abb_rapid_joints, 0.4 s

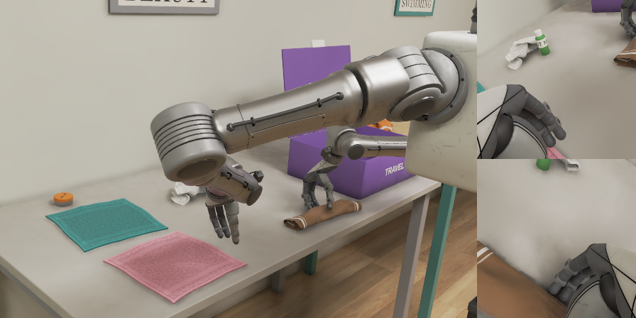R joints 26 43 -52 113 34 -82 63, 520 -194 33, -37 6 -93, 93 0 -37, 49, tips 13 18 134, 25 83 136, 7 83 135, -11 84 132. L joints 42 70 -84 122 33 -31 62, 487 218 72, -21 -19 -96, -87 48 10, 32, tips 15 -26 134, 25 -75 135, 7 -75 135, -11 -75 131. Torso joints 826. Base. Camera -357 1099 667, 66 -69 -31, -71 -71 7
T_ROB_R: MoveAbsJ [25.7,42.6,-51.5,113.1,33.8,-81.6,62.7], vmax, fine, tool0;
T_ROB_R: g_MoveTo 48.5;
T_ROB_R: Set_thumb [13.2,18.3,134.4];
T_ROB_R: Set_index [25.0,82.9,135.7];
T_ROB_R: Set_middle [6.7,83.2,135.1];
T_ROB_R: Set_ring [-11.3,83.6,131.5];
T_ROB_L: MoveAbsJ [41.9,70.3,-83.6,122.2,33.1,-31.0,62.2], vmax, fine, tool0;
T_ROB_L: g_MoveTo 32.1;
T_ROB_L: Set_thumb [14.6,-26.3,134.1];
T_ROB_L: Set_index [25.1,-74.6,135.4];
T_ROB_L: Set_middle [6.8,-74.6,135.0];
T_ROB_L: Set_ring [-11.0,-75.0,130.9];
Set_torso [826.0];
Set_base [0.0,0.0,0.0];

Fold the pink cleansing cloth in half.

T_ROB_R: MoveAbsJ [25.6,42.6,-51.5,113.0,32.7,-81.1,62.7], vmax, fine, tool0;
T_ROB_R: g_MoveTo 56.3;
T_ROB_R: Set_thumb [13.0,15.0,134.4];
T_ROB_R: Set_index [25.1,86.2,135.7];
T_ROB_R: Set_middle [6.7,86.1,135.1];
T_ROB_R: Set_ring [-11.3,86.4,131.5];
T_ROB_L: g_MoveTo 32.8;
T_ROB_L: Set_thumb [14.9,-26.1,134.2];
T_ROB_L: Set_index [25.0,-74.1,135.4];
T_ROB_L: Set_ring [-11.0,-75.1,130.9];
Set_base [0.0,0.1,0.0];
